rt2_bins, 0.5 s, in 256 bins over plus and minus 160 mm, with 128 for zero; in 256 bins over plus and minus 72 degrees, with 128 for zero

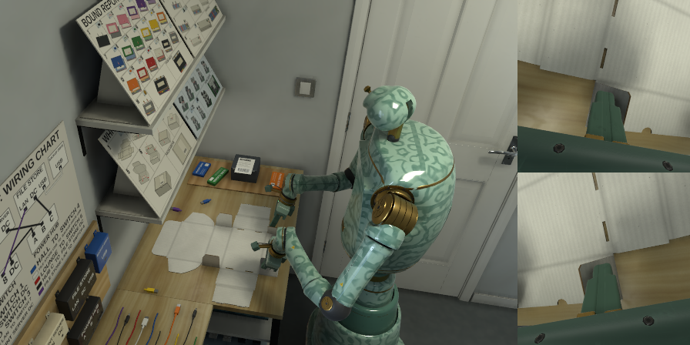R 405 -118 54, 34 20 -92, -4 -97 -22, 0. L 414 96 52, 32 -21 -92, -4 -98 21, 0. Base. Camera 362 1271 1375, 6 -79 -61, -99 -12 5

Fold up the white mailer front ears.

0 129 150 104 137 127 128 254 127 106 104 118 128 127 255 128 128 128
